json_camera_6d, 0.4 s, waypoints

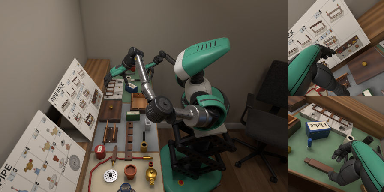R 31 -149 1560, -6 93 36, -100 -5 -3, 31, tips 15 24 124, 24 70 126, 6 70 125, -10 40 67, -21 39 59. L -154 -70 1093, -5 81 59, 100 3 4, 96, tips 15 12 123, 21 -106 124, 4 -106 125, -13 -107 122, -28 -104 102. Base. Camera 867, 5 -81 -59
{"right": {"position": [0.031, -0.149, 1.560], "rotation": [0.013, 0.363, -0.932, -0.998, -0.047, -0.032], "gripper": 0.031, "thumb": [0.015, 0.024, 0.124], "index": [0.024, 0.070, 0.126], "middle": [0.006, 0.070, 0.125], "ring": [-0.010, 0.040, 0.067], "little": [-0.021, 0.039, 0.059]}, "left": {"position": [-0.154, -0.070, 1.093], "rotation": [-0.020, -0.592, 0.806, 0.999, 0.027, 0.044], "gripper": 0.096, "thumb": [0.015, 0.012, 0.123], "index": [0.021, -0.106, 0.124], "middle": [0.004, -0.106, 0.125], "ring": [-0.013, -0.107, 0.122], "little": [-0.028, -0.104, 0.102]}, "base": [0.000, 0.000, 0.000]}

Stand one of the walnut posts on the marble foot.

{"right": {"position": [0.029, -0.110, 1.584], "rotation": [0.013, 0.362, -0.932, -0.998, -0.047, -0.032], "gripper": 0.032, "thumb": [0.015, 0.023, 0.124], "index": [0.024, 0.070, 0.125], "middle": [0.006, 0.070, 0.125], "ring": [-0.010, 0.040, 0.066], "little": [-0.021, 0.039, 0.060]}, "left": {"position": [-0.155, -0.070, 1.093], "rotation": [-0.019, -0.592, 0.806, 0.999, 0.027, 0.044], "gripper": 0.096, "thumb": [0.015, 0.012, 0.123], "index": [0.021, -0.106, 0.124], "middle": [0.004, -0.106, 0.125], "ring": [-0.013, -0.107, 0.122], "little": [-0.028, -0.104, 0.102]}, "base": [0.000, 0.000, 0.000]}
